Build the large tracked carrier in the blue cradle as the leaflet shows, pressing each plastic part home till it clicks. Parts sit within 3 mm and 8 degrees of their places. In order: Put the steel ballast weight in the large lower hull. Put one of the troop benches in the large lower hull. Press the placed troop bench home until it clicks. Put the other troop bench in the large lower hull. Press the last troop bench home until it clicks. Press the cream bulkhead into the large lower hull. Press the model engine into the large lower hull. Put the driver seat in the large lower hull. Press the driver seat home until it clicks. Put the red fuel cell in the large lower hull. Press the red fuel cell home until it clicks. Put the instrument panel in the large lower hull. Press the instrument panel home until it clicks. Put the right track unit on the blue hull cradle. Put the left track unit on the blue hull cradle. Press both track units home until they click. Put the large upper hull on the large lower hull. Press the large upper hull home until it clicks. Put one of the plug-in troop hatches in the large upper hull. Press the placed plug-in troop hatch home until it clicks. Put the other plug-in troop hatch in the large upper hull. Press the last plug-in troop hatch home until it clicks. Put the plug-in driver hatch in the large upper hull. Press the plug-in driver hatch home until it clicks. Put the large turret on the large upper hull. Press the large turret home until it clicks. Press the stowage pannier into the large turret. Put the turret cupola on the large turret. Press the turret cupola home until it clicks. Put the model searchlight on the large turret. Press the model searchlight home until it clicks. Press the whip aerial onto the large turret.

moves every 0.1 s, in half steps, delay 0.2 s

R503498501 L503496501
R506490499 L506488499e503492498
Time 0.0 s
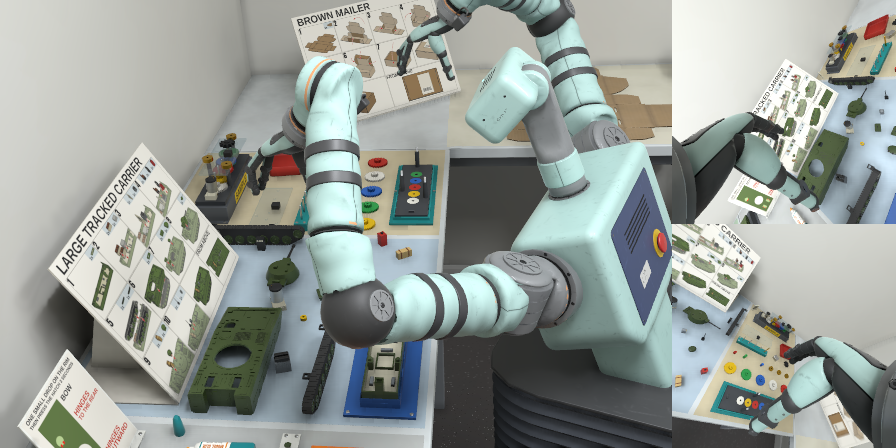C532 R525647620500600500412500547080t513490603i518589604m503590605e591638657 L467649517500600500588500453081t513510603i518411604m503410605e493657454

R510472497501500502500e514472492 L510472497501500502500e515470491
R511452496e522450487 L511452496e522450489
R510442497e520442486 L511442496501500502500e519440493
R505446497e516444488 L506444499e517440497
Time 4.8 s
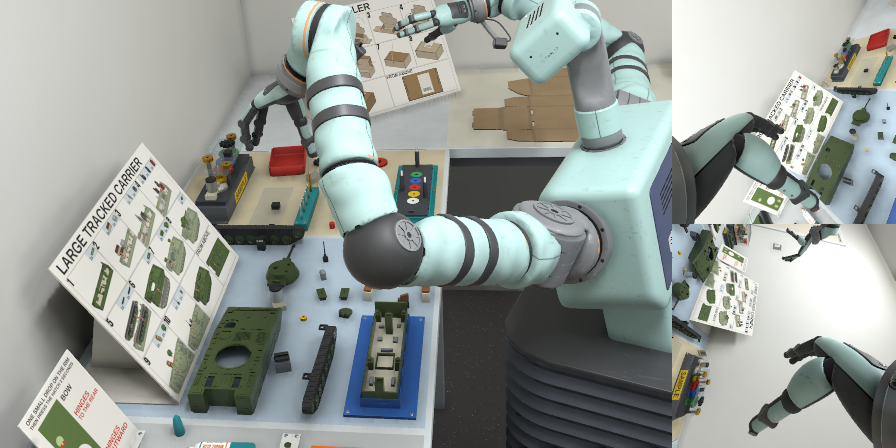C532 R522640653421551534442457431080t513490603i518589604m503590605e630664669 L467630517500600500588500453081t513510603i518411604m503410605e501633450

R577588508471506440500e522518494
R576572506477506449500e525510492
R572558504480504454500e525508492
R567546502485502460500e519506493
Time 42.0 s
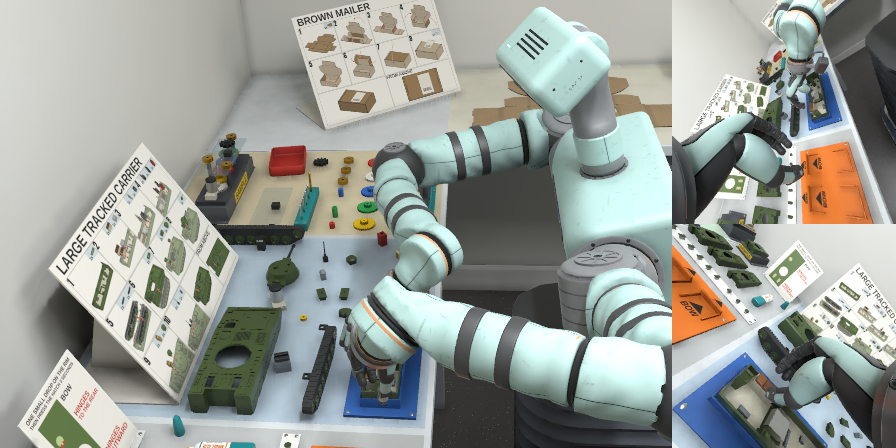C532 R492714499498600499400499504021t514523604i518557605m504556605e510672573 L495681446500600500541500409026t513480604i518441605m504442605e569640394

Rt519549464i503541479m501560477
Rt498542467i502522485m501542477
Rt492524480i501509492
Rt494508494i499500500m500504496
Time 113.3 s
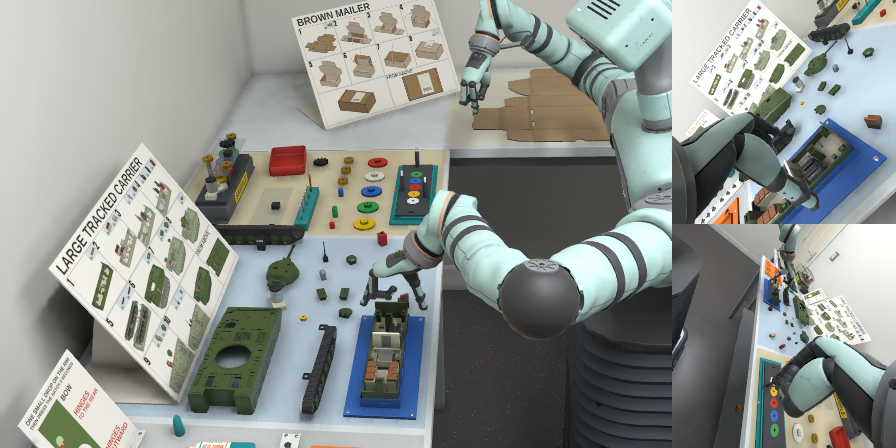C532 R552682652500600500435500424000t518537568i515540604m505536562e621681689 L503708524498600502598502482059t513510603i513413605m505464565e546652447

L503496505500508500500t500488502i500508501
L505496513500516500500t500488501i500512500
L506498522500526500500t500488500e496498505
L508498530500534500500t500490499e494500506
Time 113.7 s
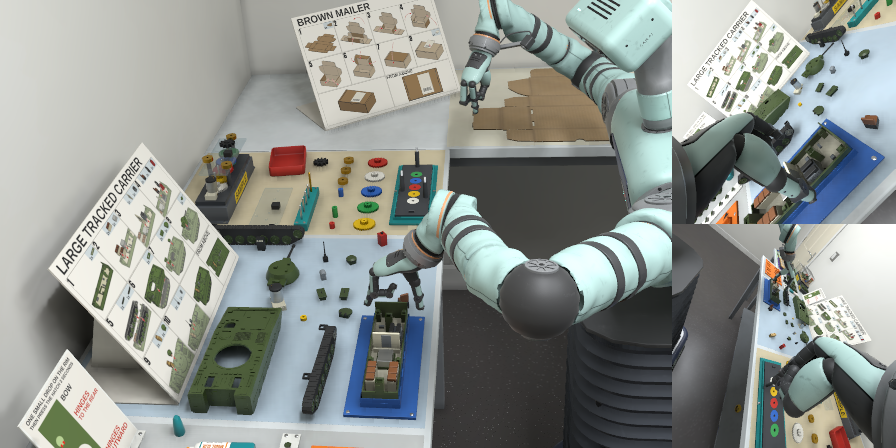C532 R552682652500600500435500424000t518537568i515540604m505536562e621681689 L503708525499600501598502478048t513502605i513421607m505463563e546652447

L510496536500544500500t500489500i500505499
L511498542499550498500t500488500i500511500
L510498545500552500500t500489500i500513500
L510498545500552500500t500491500i500512500
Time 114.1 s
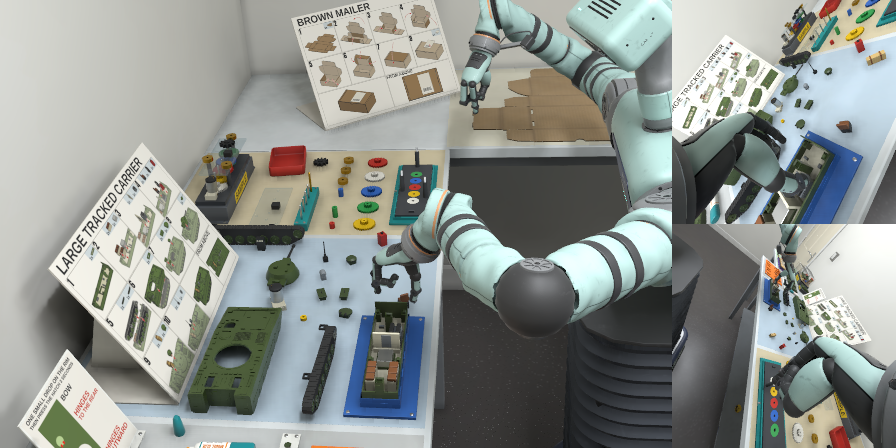C532 R552682652500600500435500424000t518537568i515540604m505536562e621681689 L504708532499600501587501451031t513490604i513429605m505463562e545652448

L512498544500552500500t500491500
L512498544500552500500t500493498i501509498m500500499
L510502541500548500500t500501500i500501500m499500500
L509508539500544500500t500499500i500502500m500500501
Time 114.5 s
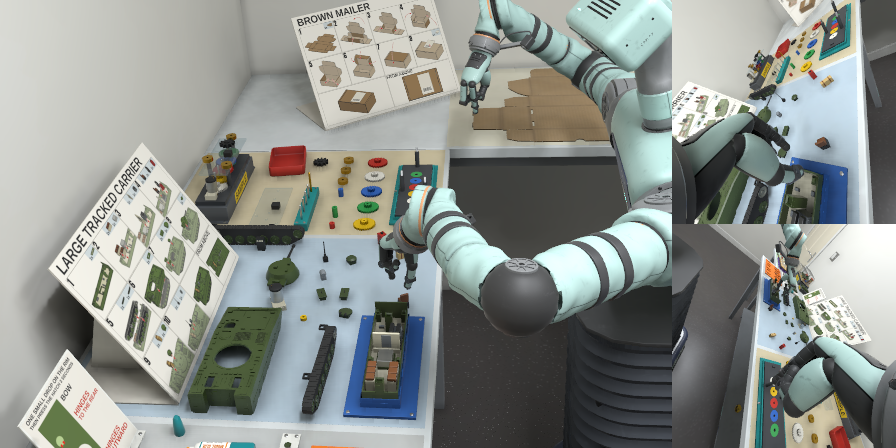C532 R552682652500600500435500424000t518537568i515540604m505536562e621681689 L507708543500600500561500421012t513478605i513443605m505463562e541655452

L507520528500534500500t501487497i501512497m500500499
L506528518501524502500t499500500i499500500m501500500
L504528507501512502500t500495499i500505499
L503522501t499505502i499494502m500500501
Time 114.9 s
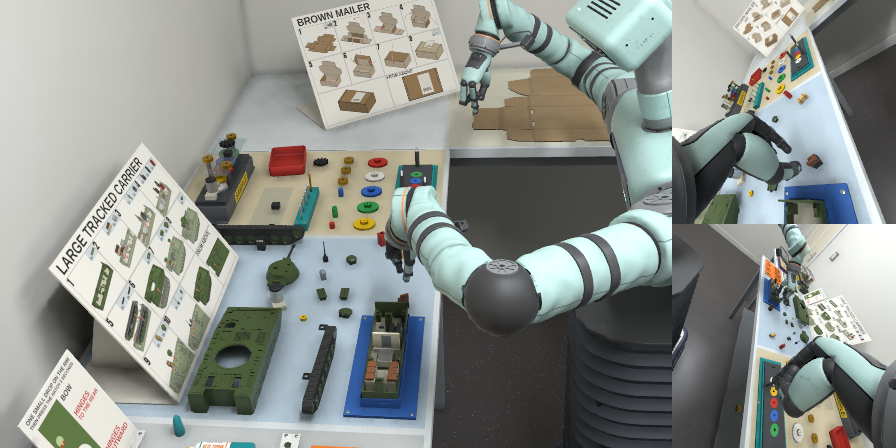C532 R552682652500600500435500424000t518537568i515540604m505536562e621681689 L508710550501600500538500407006t513475604i513448605m505464562e537659458

L503514498500500500500
L503506498
L502502499t500501500i500499500
hold
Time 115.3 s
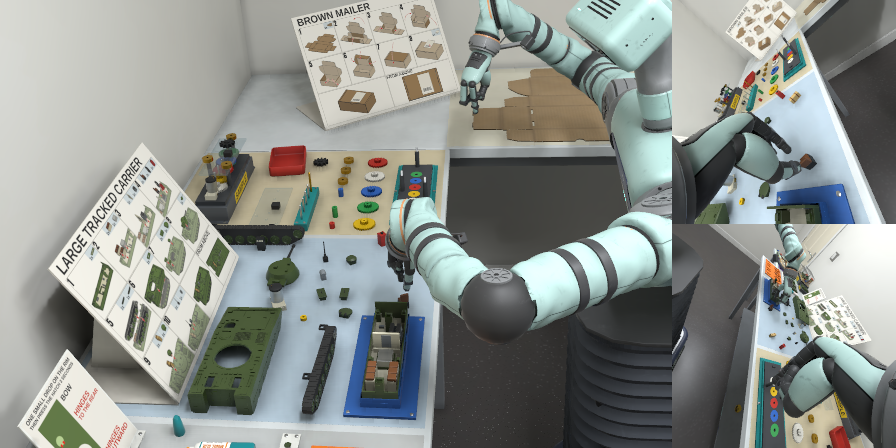C532 R552682652500600500435500424000t518537568i515540604m505536562e621681689 L508716551500600500532500405007t512475605i513447605m505463563e536662459

hold
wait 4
L502510499
L502522499500498500500
L503522498
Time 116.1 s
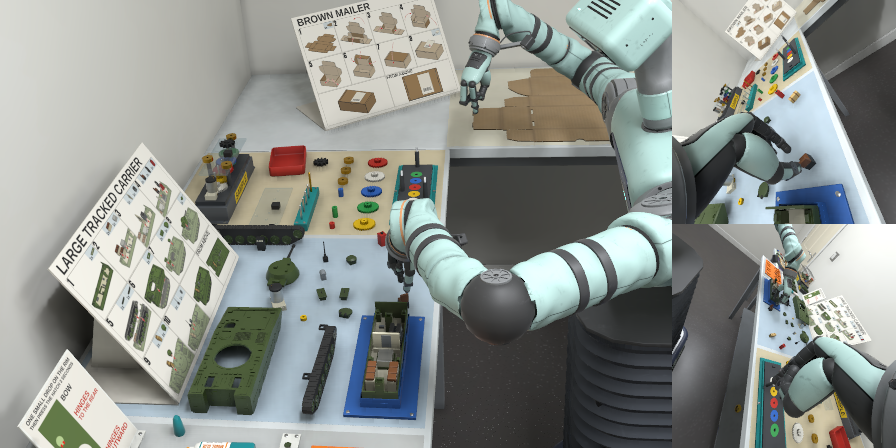C532 R552682652500600500435500424000t518537568i515540604m505536562e621681689 L508717551500600500533500405008t512475604i513446605m505463563e536663459

L503518498
L502514499
L501508497
hold
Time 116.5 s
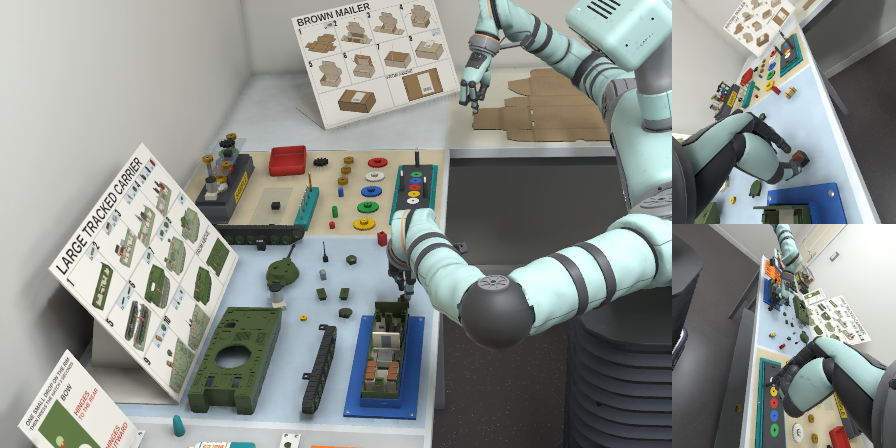C532 R552682652500600500435500424000t518537568i515540604m505536562e621681689 L508721551500600500533500406008t512475604i513446605m505463563e536666459

hold
Lt500497500i500502500
Lt500495500i500504500
Lt500495500
Lt500495500i500504500
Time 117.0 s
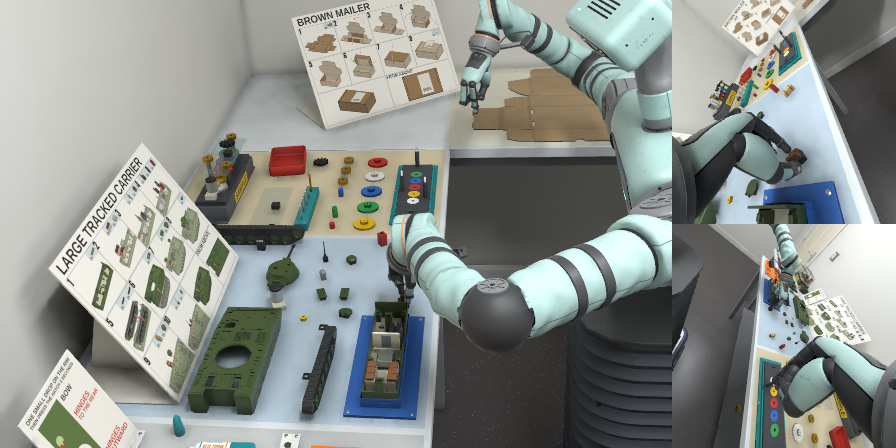C532 R552682652500600500435500424000t518537568i515540604m505536562e621681689 L508723551500600500533500406007t513475604i513447605m505463563e536667459

Lt500498500i500501500
Lt501494498i501506498m500500498
Lt500499500i500501500m500500499
L502498499t500496499i500503499
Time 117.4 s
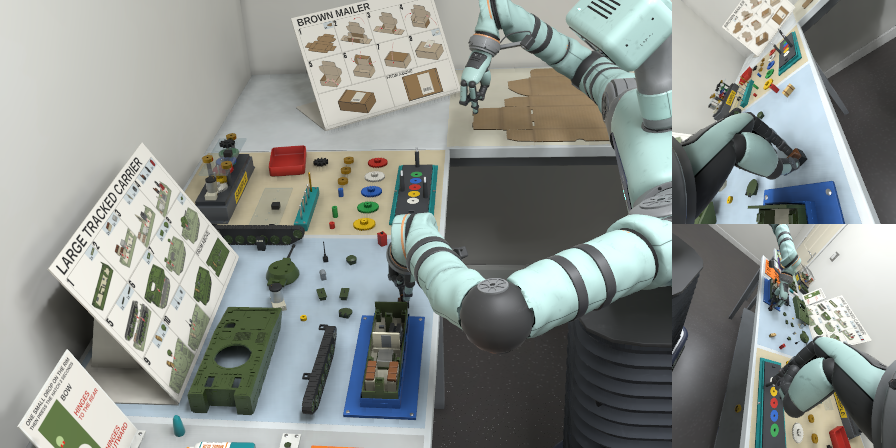C532 R552682652500600500435500424000t518537568i515540604m505536562e621681689 L508723551500600500533500406000t513470605i513451605m505463563e536666459

Lt500494498i501506498m500500497
hold
Lt501494498i501506498
Lm500500497
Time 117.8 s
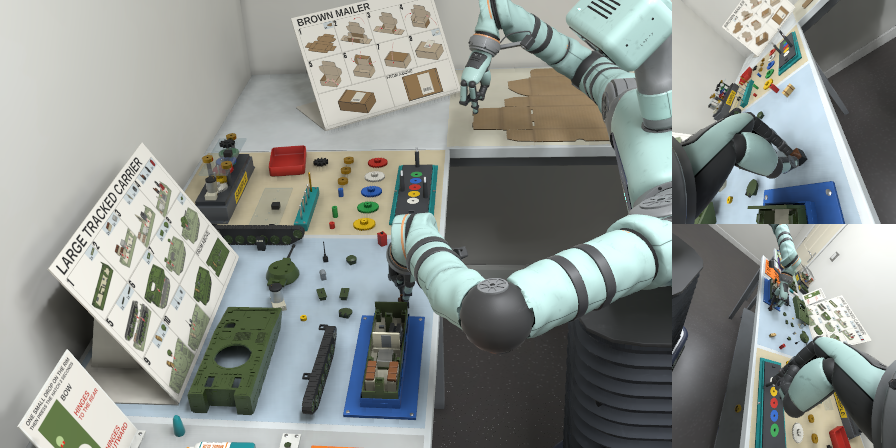C532 R552682652500600500435500424000t518537568i515540604m505536562e621681689 L508723551500600500533500406000t513467604i514453605m505463562e536667460

hold
Lm500500497
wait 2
Lm500500498
hold
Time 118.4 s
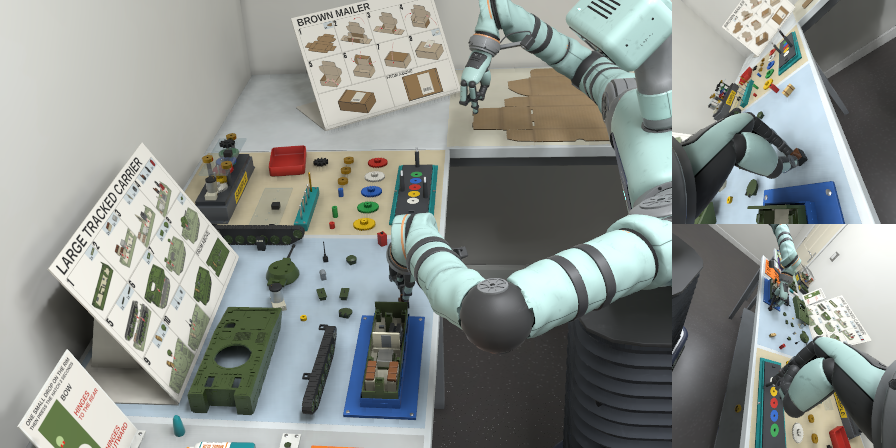C532 R552682652500600500435500424000t518537568i515540604m505536562e621681689 L508723551500600500533500406000t513467604i514454604m506463556e536667460

hold
Lm500499498
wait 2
L502482499
L502464499
L502444496
L500428493500502500500
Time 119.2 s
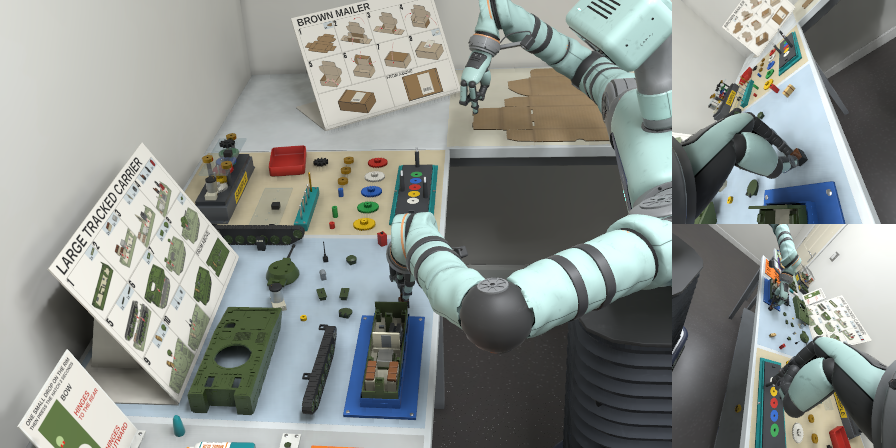C532 R552682652500600500435500424000t518537568i515540604m505536562e621681689 L508722551500600500533500406000t513467604i514454604m506462553e536666460

L492424470500512500500
L479432445500522500500
L469456425503532501500
L466484411503538501500
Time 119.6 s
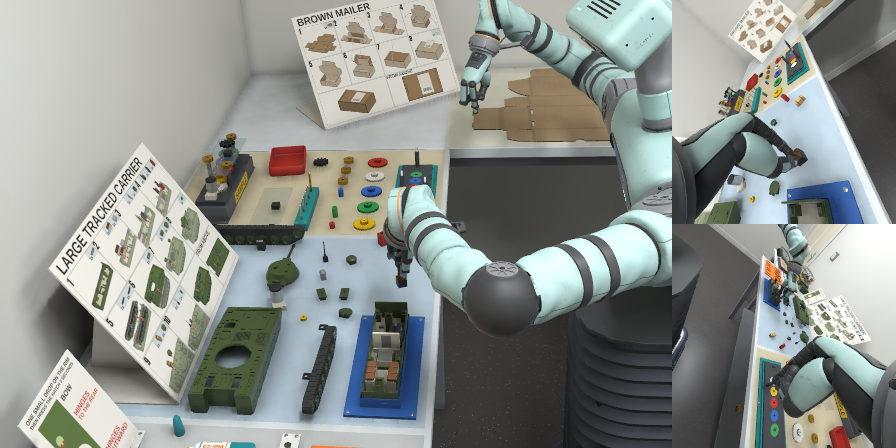C532 R552682652500600500435500424000t518537568i515540604m505536562e621681689 L507708548500600500530500405000t513467604i514454604m506462553e537658457

L466502411502536499500
L469512421502532499500
L479526445500524500500
L488536468500514500500
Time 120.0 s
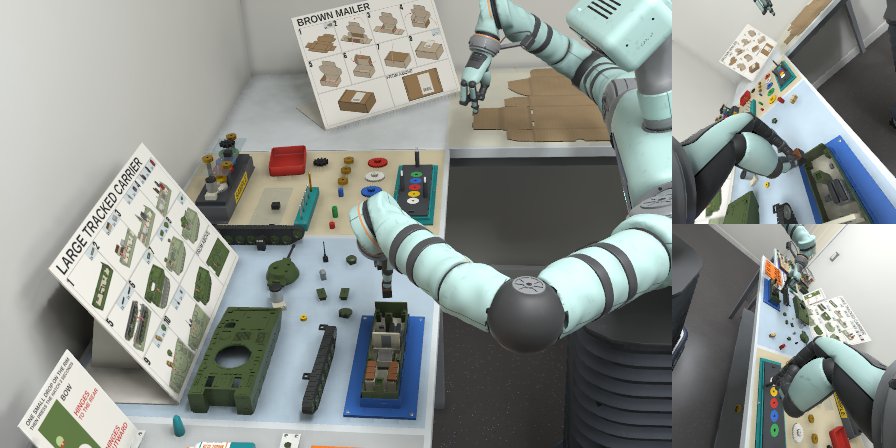C532 R552682652500600500435500424000t518537568i515540604m505536562e621681689 L500703531500600502505502400000t513467604i514454604m506462553e543660449

L496534486
L500526496
L502516499
L503508501
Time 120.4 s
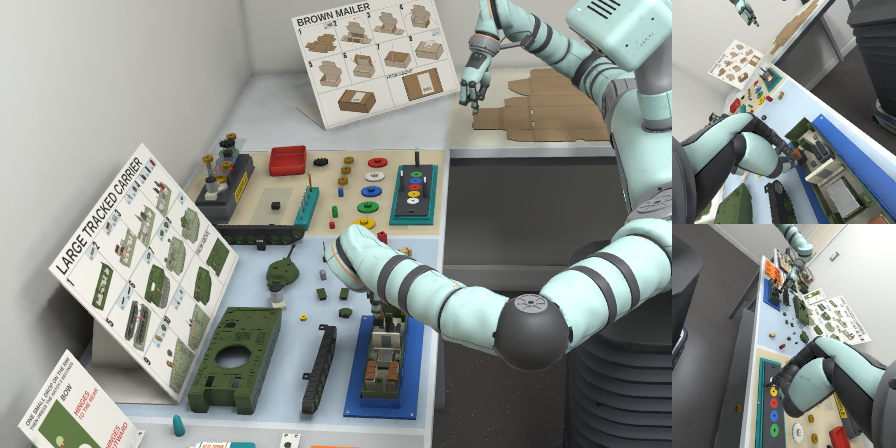C532 R552682652500600500435500424000t518537568i515540604m505536562e621681689 L496710523501600503493503400000t513467604i514454604m506462553e544665448

hold
hold
hold
hold
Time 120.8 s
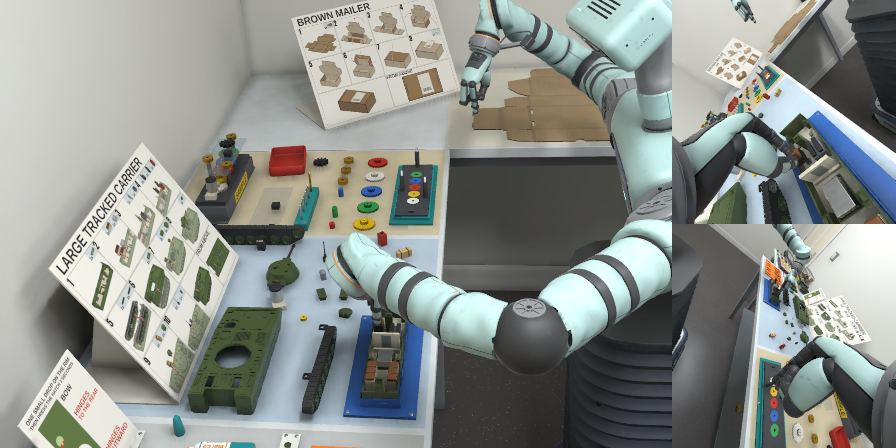C532 R552682652500600500435500424000t518537568i515540604m505536562e621681689 L496713523501600502493502400000t513467604i514454604m506462553e544666448

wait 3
L502504499e498498501
L503512498
L503516498
L502516499
L502510499
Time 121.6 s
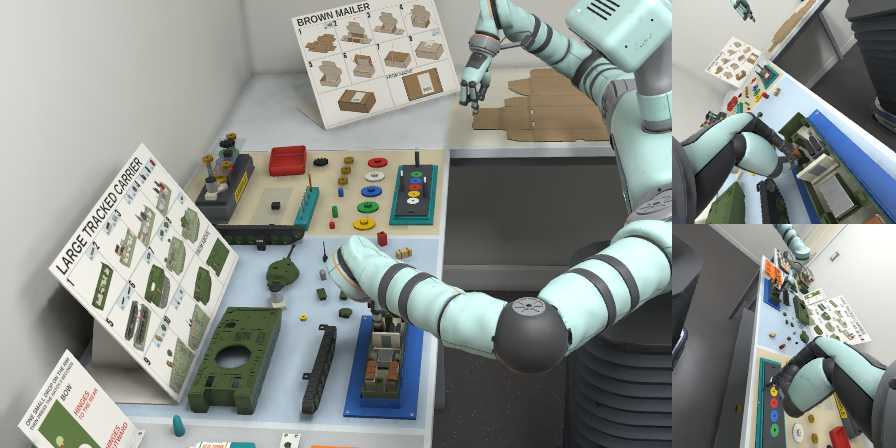C532 R552682652500600500435500424000t518537568i515540604m505536562e621681689 L496715523501600502493502400000t513467604i514454604m506462553e544666448

L502504499
L502502499
hold
hold
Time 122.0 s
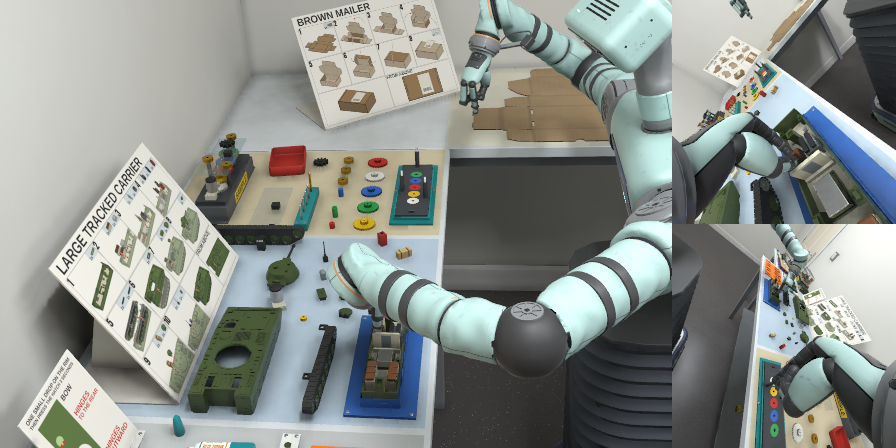C532 R552682652500600500435500424000t518537568i515540604m505536562e621681689 L496718523501600502493502400000t513467604i514454604m506462553e544668448

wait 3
Lt501496499i501504499
Lt500499500i500501500
Lt500501500i500499500
Lt500501500
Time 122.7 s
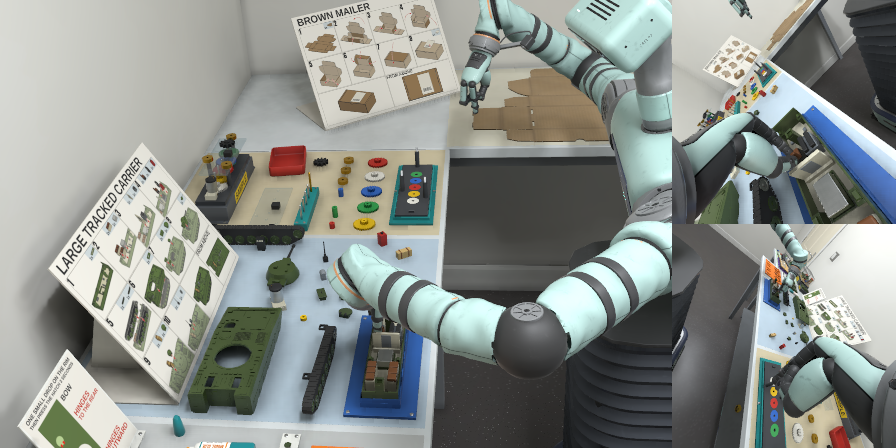C532 R552682652500600500435500424000t518537568i515540604m505536562e621681689 L496718523501600502493502400000t513467604i514453605m506462553e544668448

Lt500502500i500498500
Lt500503500i500498500
hold
Lt500503500
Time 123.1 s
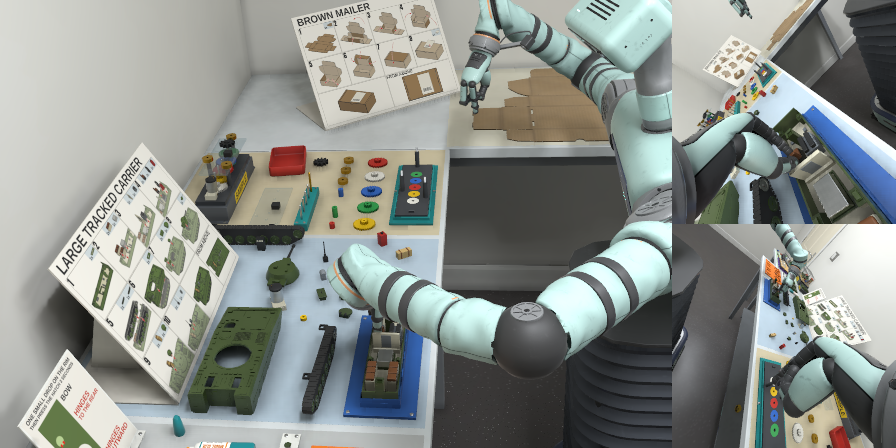C532 R552682652500600500435500424000t518537568i515540604m505536562e621681689 L496718523501600502493502400000t513468604i514451605m506462553e544668448

Li500501500
L502498499t500504501i500501500
L502496499t500504501
L503494501
L503494501t500504501
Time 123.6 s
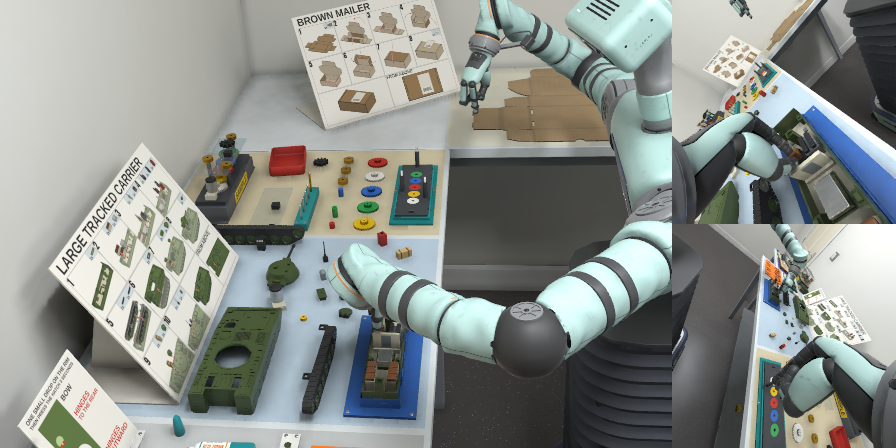C532 R552682652500600500435500424000t518537568i515540604m505536562e621681689 L496718523501600502493502400000t513469603i514451605m506462553e544668448

L502490499
L502488499
hold
Lt500500499i500499500m500500502
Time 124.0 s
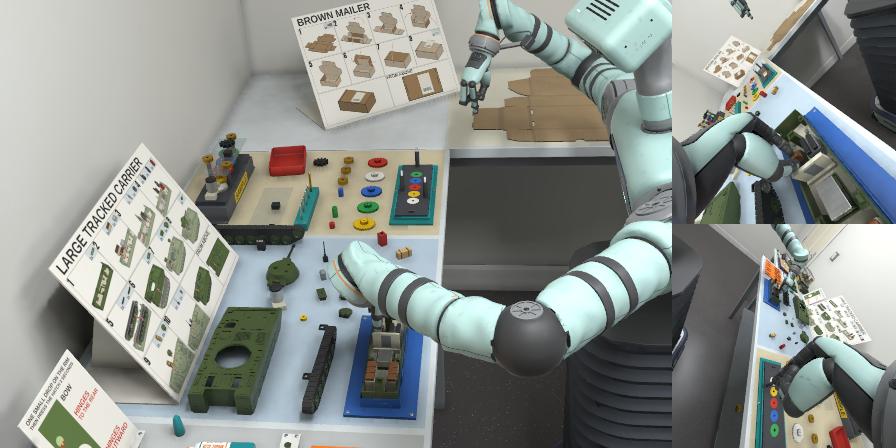C532 R552682652500600500435500424000t518537568i515540604m505536562e621681689 L496717523501600502493502400003t513472604i514451605m506462552e543667448

Lt499500500i499498500
Lt500501500m500501506
L502494499i499498500m500501503
L502486499m500501506
L502478499
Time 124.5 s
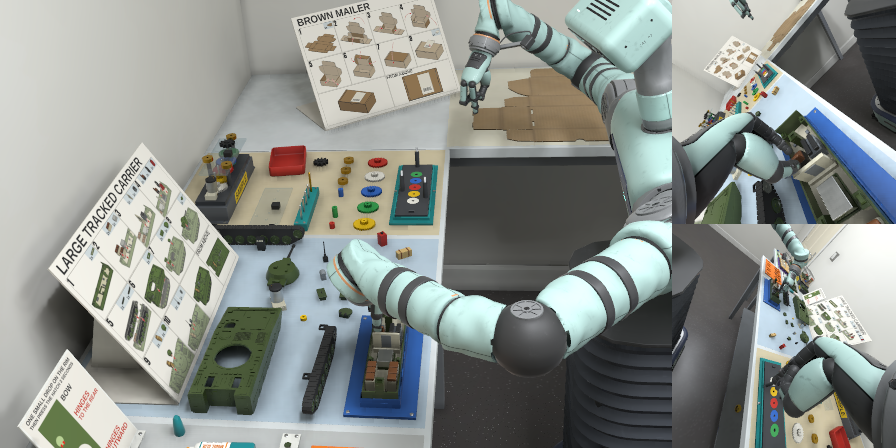C532 R552682652500600500435500424000t518537568i515540604m505536562e621681689 L496716523501600502493502400004t513473604i513450605m506463555e543667448

L503484498m500500504
hold
L503496501
hold
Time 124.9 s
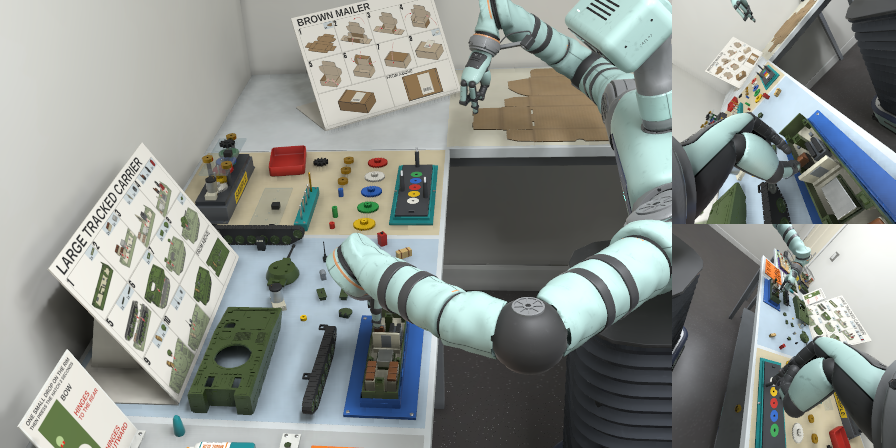C532 R552682652500600500435500424000t518537568i515540604m505536562e621681689 L496714523500600502493502400005t513473604i513448605m506464561e544666448

Li500499500
L502498499t512496500i499489502m499500504
Lt531482493i500466499m498492527
Lt540467481i502447488m496456543
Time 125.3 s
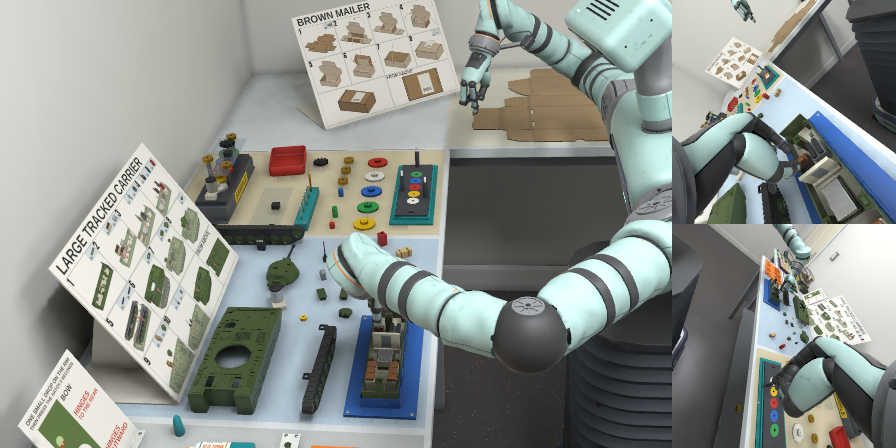C532 R552682652500600500435500424000t518537568i515540604m505536562e621681689 L496713523501600502493502400005t513473604i513448605m506463562e544666448

Lt531456468i506448478m496418526
Lt505453463i507464478m500417497
Lt493468474i508482486
Lt493486488i505496497m502489493
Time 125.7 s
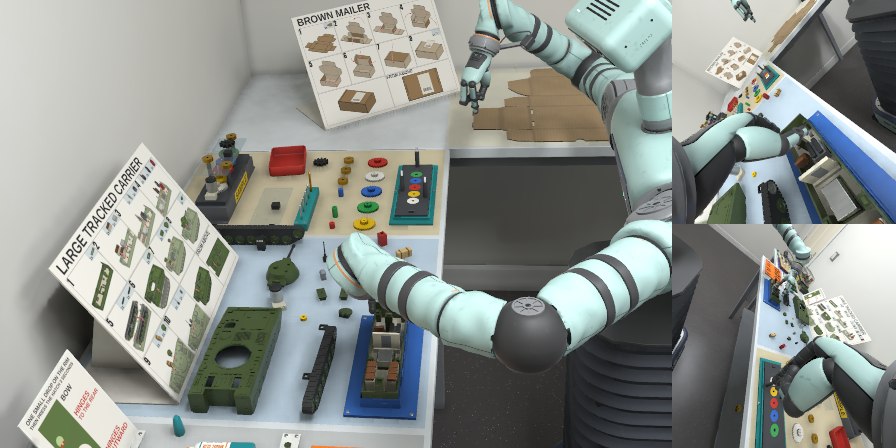C532 R552682652500600500435500424000t518537568i515540604m505536562e621681689 L496713523501600502493502400021t555445589i514398597m502425607e543666448

Lt500501501i500507507m501505504
Lt498512508i493533521m500539516
Lt489523512i492559522m500573499
Lt478533507i496566512m501574472
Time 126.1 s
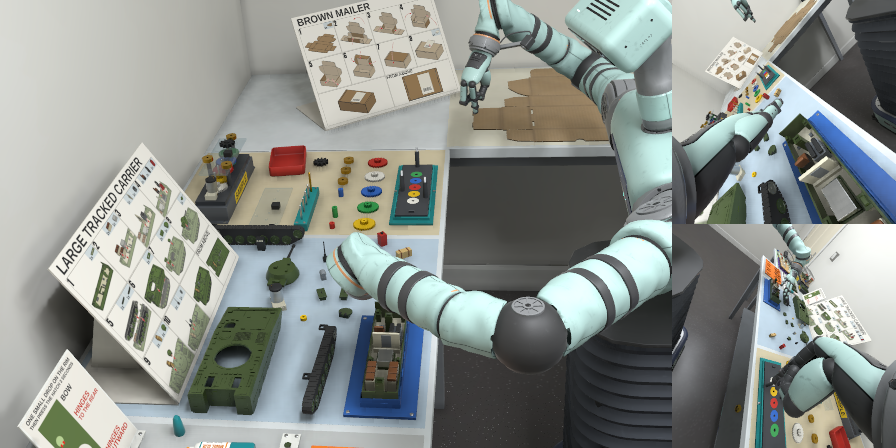C532 R552682652500600500435500424000t518537568i515540604m505536562e621681689 L496713523501600502493502400022t552416563i521384586m503379593e543666448

Lt472535497i499546502m502548460
Lt479525493i501521497
Lt487516494i500506499
Li500503499m500501495
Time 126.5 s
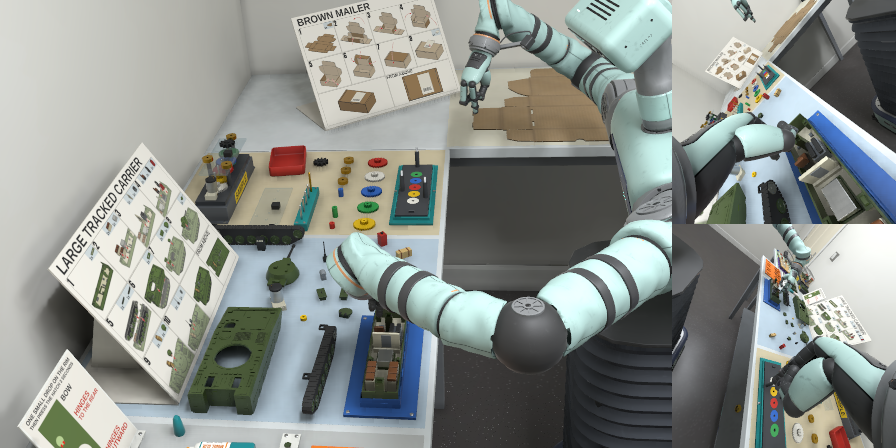C532 R552682652500600500435500424000t518537568i515540604m505536562e621681689 L496713523501600502493502400000t532446574i514450607m504460576e543666448

L502498499i500504499m500500496
L501506502t498502499i500504499
L501516506498500501500
L500520507497500502500t499501500
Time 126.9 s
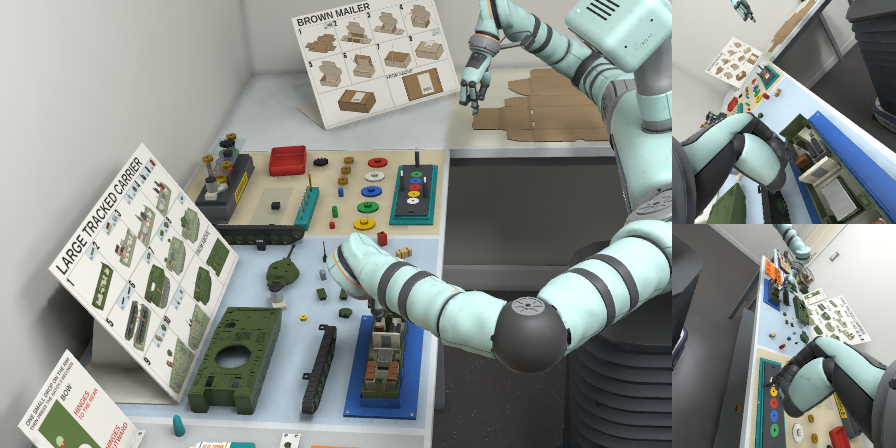C532 R552682652500600500435500424000t518537568i515540604m505536562e621681689 L496714523501600502493502400000t519462568i514457605m505464564e543666448

L501518506496500500500
L502514503
L503510501
L502510499
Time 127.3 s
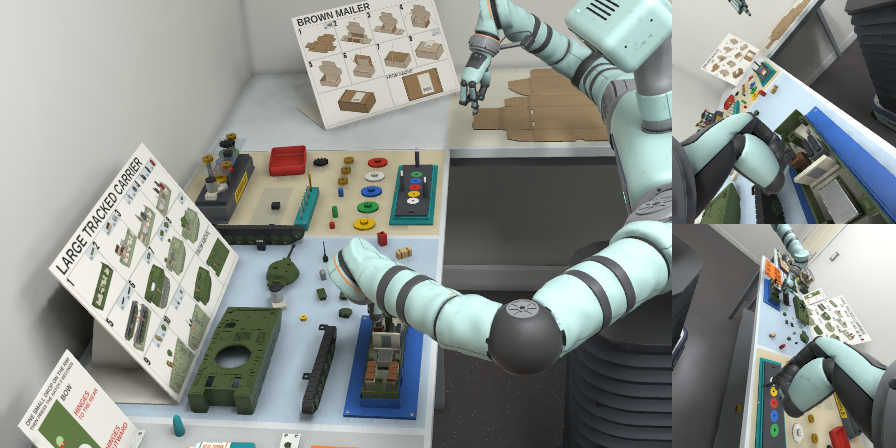C532 R552682652500600500435500424000t518537568i515540604m505536562e621681689 L496718525500600500493500400000t518463567i514460605m505463562e542668450

L502510499
L501514497
L500518496
L500522496i500497501
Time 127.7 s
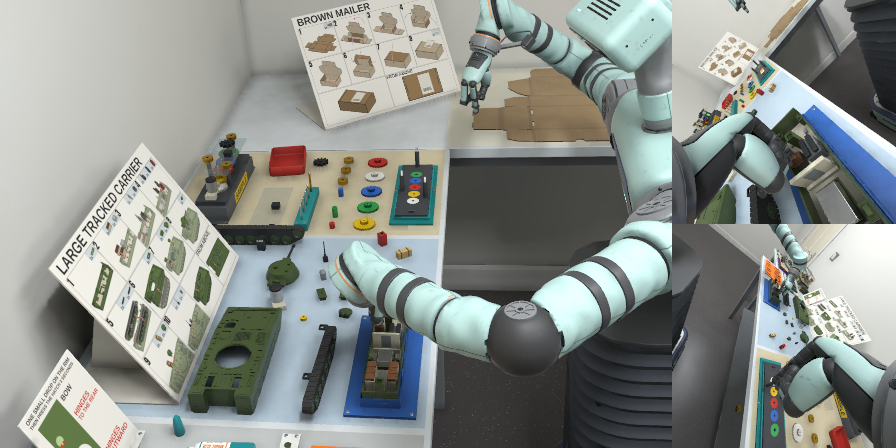C532 R552681652500600500435500424000t518537568i515540604m505536562e621681689 L496720525500600500493500400000t518463567i515461604m505463562e542669450

L500526493
Li499496501
Li499497501
Li499496501
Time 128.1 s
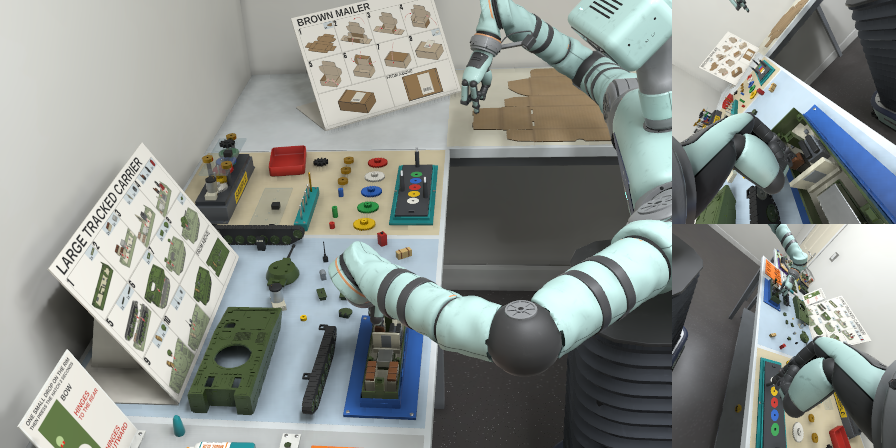C532 R553682652500600500435499424000t518537568i515540604m505536562e621681689 L496720526500600501493500400000t518463567i515464603m505463562e542670451

hold
Li499495502
Li499494502
hold
L501512490i499493502
L502500492i499492503
L501492495
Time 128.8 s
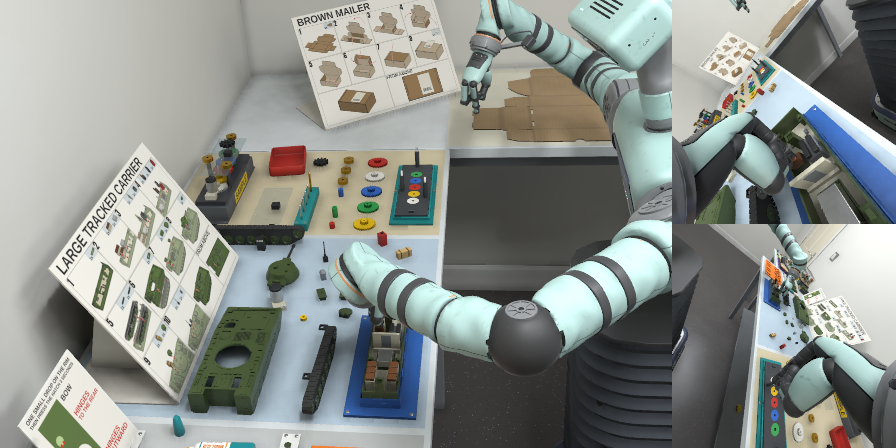C532 R552682652500600500435500424000t518537568i515540604m505536562e620681689 L496720526500600500493500400000t518464568i515463603m505463562e542670451

L502484496i498492502
L503478498
L504476500i500501500
L503484501i500502499
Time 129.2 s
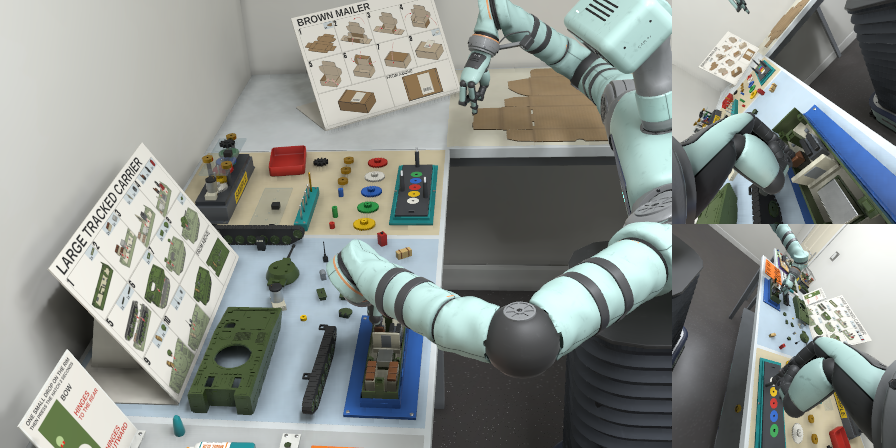C532 R552682652500600500435500424000t518537568i515540604m505536562e621681689 L496718525500600500493500400000t518463567i514457605m505463562e542669450

L502494499i500502499
hold
Li500502500
hold
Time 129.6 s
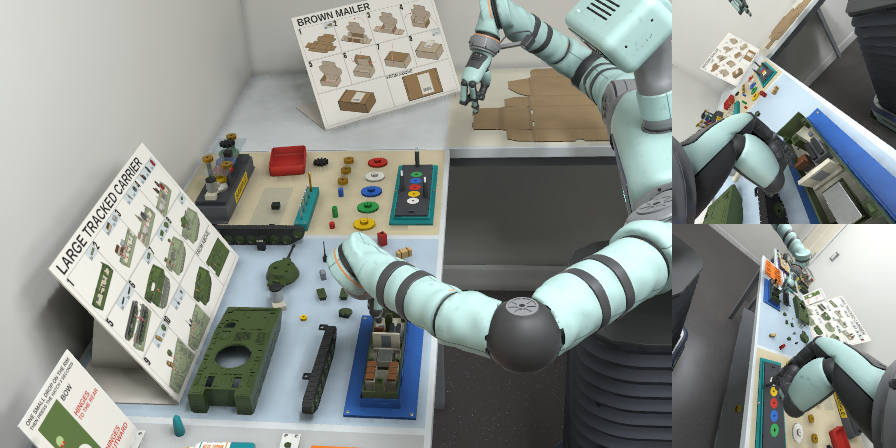C532 R552681652500600500435500424000t518537568i515540604m505536562e621681689 L496716525500600500493500400000t518463567i514459604m505463562e542667450

hold
Li500499500
hold
hold
Rt500500502i500503501
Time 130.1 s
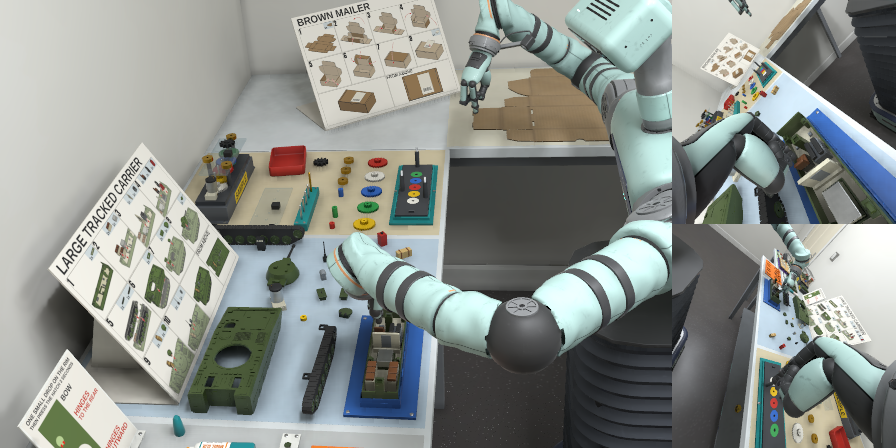C532 R552681652500600500435500424000t518537568i515540604m505536562e621681689 L496716525500600500493500400000t518463567i515461604m505463562e542667450

Rt499498515i498515504
Rt497484532i498532503
Rt496464534i499542499
Rt496456521i500536496
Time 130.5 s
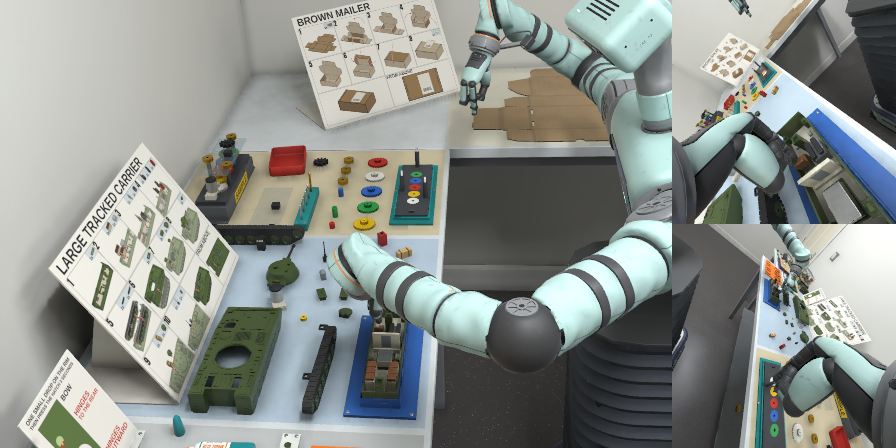C532 R552681652500600500435500424000t517537576i514548607m505536562e621681689 L496716525500600500493500400000t518463567i515459604m505463562e542667450

Rt498468506
Rt499482498
hold
hold
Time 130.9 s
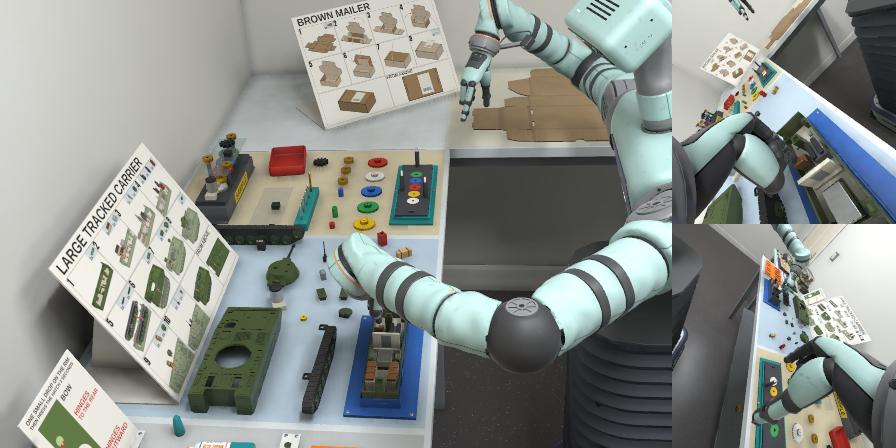C532 R552681652500600500435500424053t513495605i513584605m505536562e621681689 L496716525500600500493500400000t518463567i515459604m505463562e542667450

hold
R492502491500502500500 L502482499
R481508479500504500500t500507501i500498500 L504464495e502478499
R468516466500506500500t500513501i500492500 L514450480501494502500
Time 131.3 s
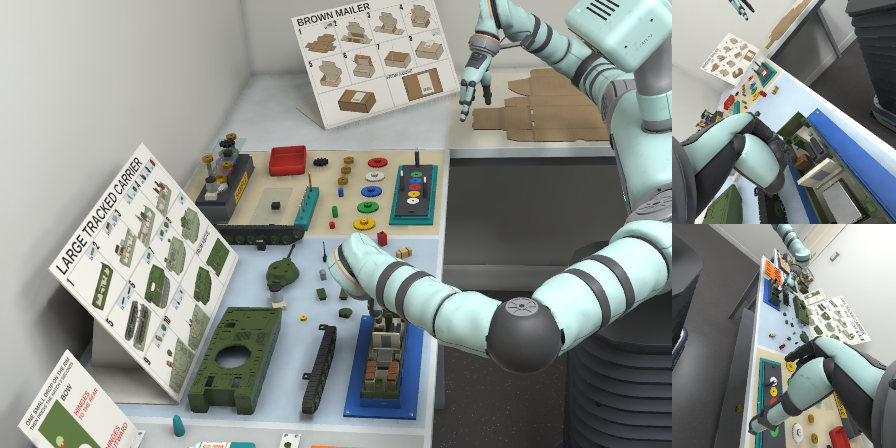C532 R552682652500600500435500424058t513490603i513585605m505536562e621681689 L496716525500600500493500400000t518463567i515459604m505463562e542667450

R456520457500508500500t500516501i500489500 L527442463500488500500
R446524448501512502500t500513500e446502495 L541444441500482500500
R439528441499514503500t500513500i500492499e434508490 L551448425500478500500
R435530438499512503500t500513500i500489500e426512486 L556452418502476499500
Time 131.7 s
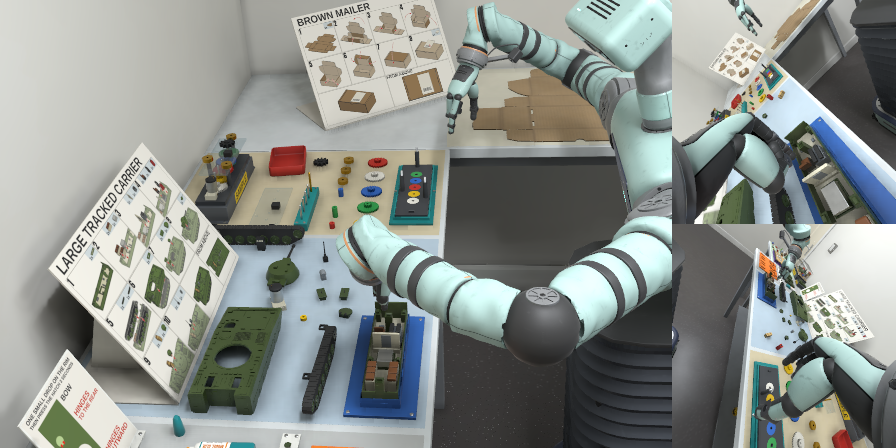C532 R543686644501600500431501427040t513503605i513575606m505536562e615679689 L500705519500600500499500400000t518463567i515459604m505463562e546661445

R434532439499512503500t500511500i500488500e421520480 L558452417501476497500
R434530437498512501500t500503500i500495500e418526472 L558452417499476498500
R434532437498514501500t501520495i502479495m500500498e416532464 L559452419499476498500
R434530439499514503500t500501500i500496500m500501500e420534459 L555454423501478497500
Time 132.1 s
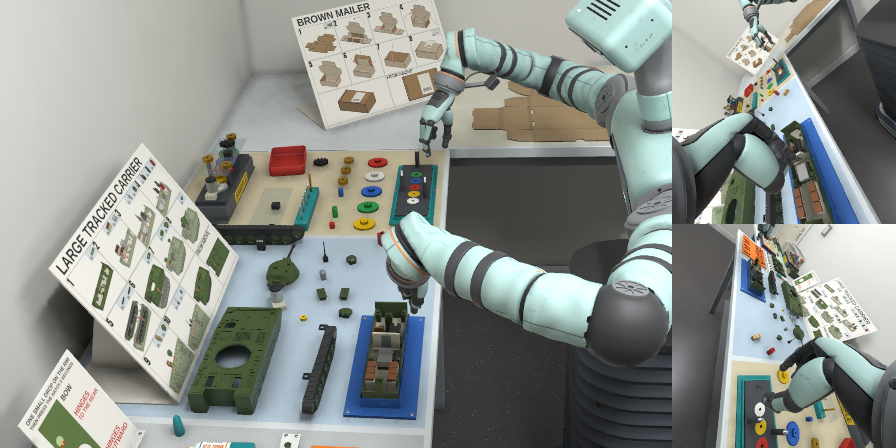C532 R528694631501600500424501434020t513517605i513563606m505536562e600681686 L512695502499600500517500402000t518463567i515459604m505463562e566650432

R434532439499512503500t501511497i501488497m500500499e423534453 L549460429502478499500
R434532439501512502500t499493502i498507502m500500501e427532448 L541464441500482500500
R436532440501514502500e432532445 L536470451499486498500
R442538446499512503500i499507502 L525478464499490498500
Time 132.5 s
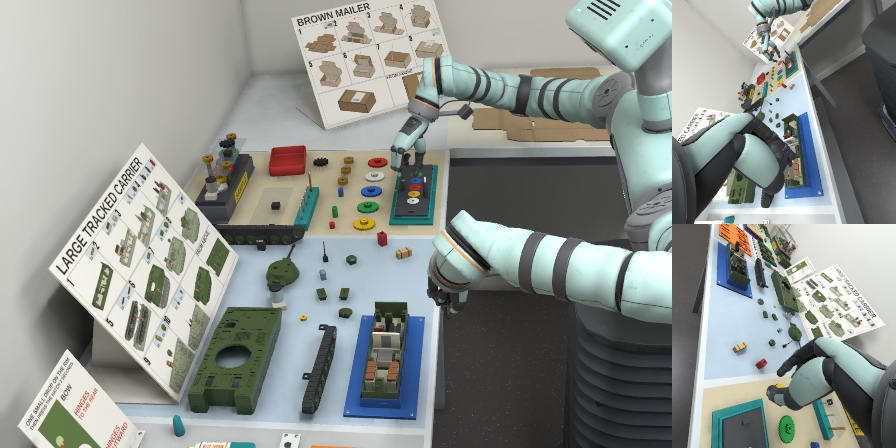C532 R513701618501600500419501442006t513526603i514552604m505537561e583687678 L523686486499600501534501406000t518463567i515459604m505463562e590639427

R451542452499510503500 L516484476499494498500
R467544468i500501500 L511490487500496500500
R485544486 L508492493
R497536495499502503500 L506494499
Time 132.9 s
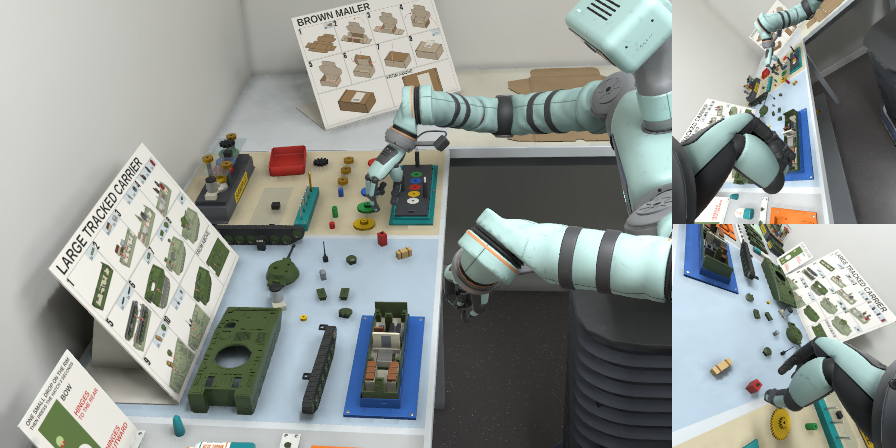C532 R502709608501600500414501448015t512520605i513559606m505537562e570693667 L527682479500600500540500408000t518463567i515459604m505463562e601635428

R502526499
R503516501
R501508502
hold
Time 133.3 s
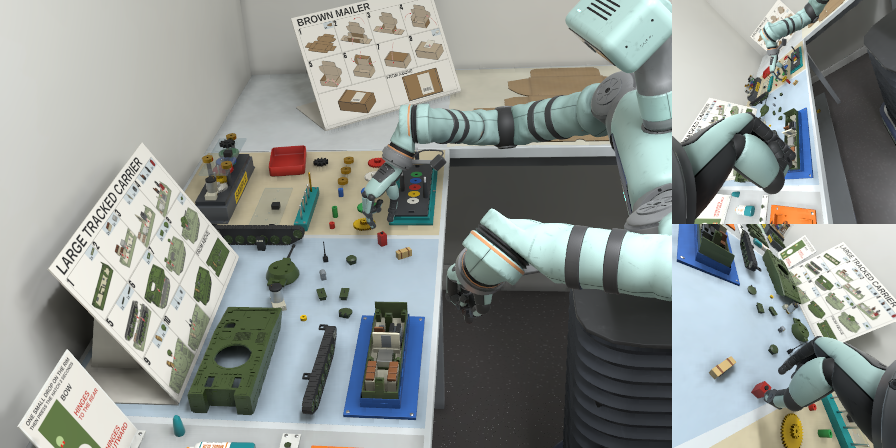C532 R500718605500600500414500450016t512519605i513559606m505537562e571699664 L528681478499600500541500409000t518463567i515459604m505463562e603635428

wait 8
L504496502
hold
hold
hold
R504506502499502498500
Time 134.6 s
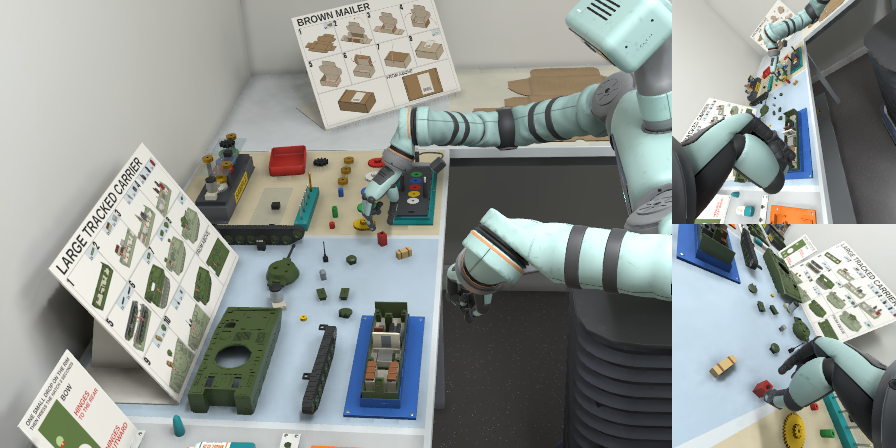C532 R500718606500600500414500450016t512519605i513559606m505537562e571700664 L528681478499600500541500409000t518463567i515459604m505463562e603635428

R504514502
R502518503500502500500
R502518503
R502514503
